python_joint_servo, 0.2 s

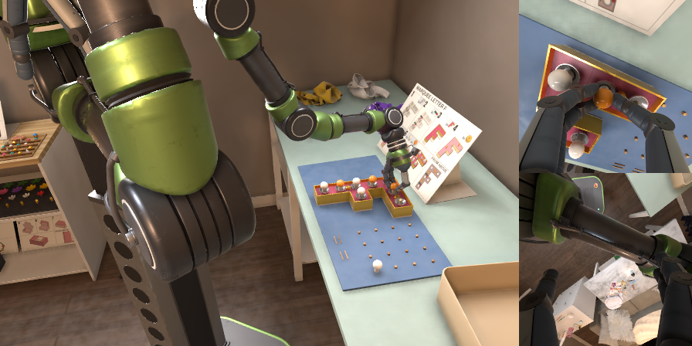R joints 29 79 128 20 115 -14, 232 -346 1599, 0 0 -100, 100 0 0, 126, tips 0 -75 146, 12 74 147, -12 74 147. L joints 49 20 60 39 -81 85, 454 556 876, -2 2 -100, 78 -62 -3, 14, tips 0 15 143, 12 -16 146, -12 -15 145. Torso joints 791. Base. Camera 625 -626 1736, -42 71 -56, 89 45 -9
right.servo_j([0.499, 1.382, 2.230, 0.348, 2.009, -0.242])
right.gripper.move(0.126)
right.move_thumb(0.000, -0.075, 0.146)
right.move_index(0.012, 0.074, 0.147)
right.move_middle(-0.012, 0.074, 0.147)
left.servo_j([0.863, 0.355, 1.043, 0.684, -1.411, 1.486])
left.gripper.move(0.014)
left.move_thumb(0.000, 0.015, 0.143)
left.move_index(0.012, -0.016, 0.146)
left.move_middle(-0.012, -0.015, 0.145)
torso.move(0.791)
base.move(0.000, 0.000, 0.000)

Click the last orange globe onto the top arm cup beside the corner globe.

right.servo_j([0.496, 1.386, 2.227, 0.346, 2.008, -0.240])
left.servo_j([0.863, 0.346, 1.068, 0.683, -1.428, 1.498])
left.gripper.move(0.000)
left.move_thumb(0.000, -0.010, 0.130)
left.move_index(0.012, 0.006, 0.136)
left.move_middle(-0.012, 0.007, 0.136)
